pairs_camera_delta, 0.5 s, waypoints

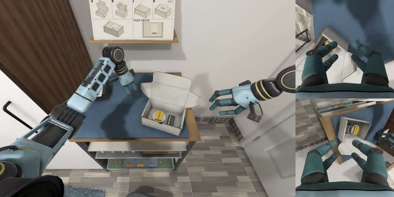R 274 30 488, -43 37 83, -88 -38 -29, 35, tips 18 -26 131, 19 25 131, -19 25 131, -19 -25 131. L -77 -34 662, 29 67 69, -37 -59 72, 34, tips 19 26 131, 19 -25 131, -19 -25 131, -19 25 131. Base. Head 14 48. Camera 648, 0 -67 -74

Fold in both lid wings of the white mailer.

R: position x=+14 y=-14 z=+81 rotation rx=+34.1 ry=-23.5 rz=-28.8 grip=+1 thumb thumb_x=+0 thumb_y=+0 thumb_z=+0 index index_x=+0 index_y=+1 index_z=+0 middle middle_x=+0 middle_y=+0 middle_z=+0 ring ring_x=+0 ring_y=-1 ring_z=+0 | L: position x=+27 y=-79 z=-10 rotation rx=+9.1 ry=+30.3 rz=+15.4 grip=+1 thumb thumb_x=+0 thumb_y=+0 thumb_z=+0 index index_x=+0 index_y=-1 index_z=+0 middle middle_x=+0 middle_y=-1 middle_z=+0 ring ring_x=+0 ring_y=+1 ring_z=+0 | base forward=+0 left=+0 turn_left=+0.0
